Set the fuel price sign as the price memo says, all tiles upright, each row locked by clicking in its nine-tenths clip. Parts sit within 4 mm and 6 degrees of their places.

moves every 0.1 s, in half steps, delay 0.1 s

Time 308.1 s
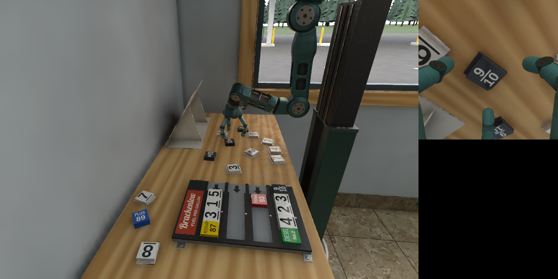C527 R527627519500600499514499401098t500443653i550529653m451528653e593580487

hold
R501500502502500499500
hold
R500500500
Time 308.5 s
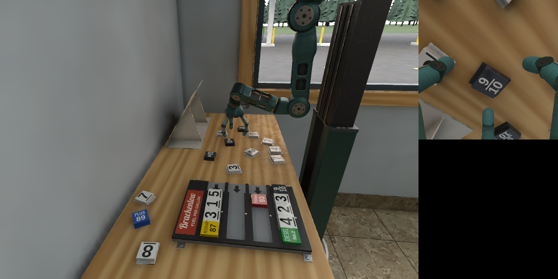C527 R528627520500600500512500401098t500443653i550529653m451528653e593580487

B499500500
B492500500
B479500500
B465500500
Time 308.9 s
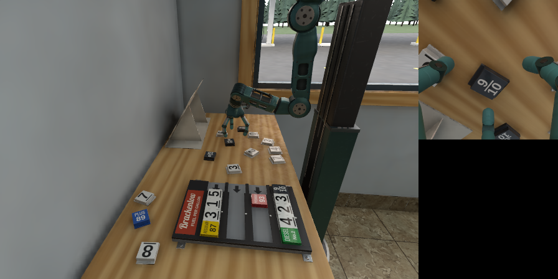C527 R531627519501600500512500401098t500443653i550529653m451528653e597580486

B453500500
B446500500
B442500500
B444500500
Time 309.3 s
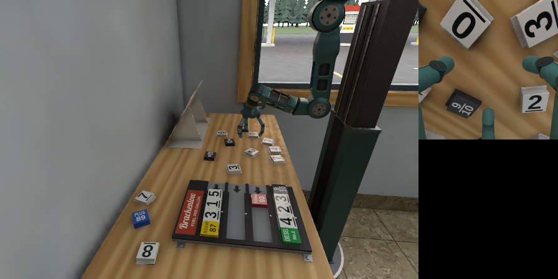C527 R555626516500600500512500401098t500443653i550529653m451528653e620580483

B449500499
B459500499
B471500500
B485500500
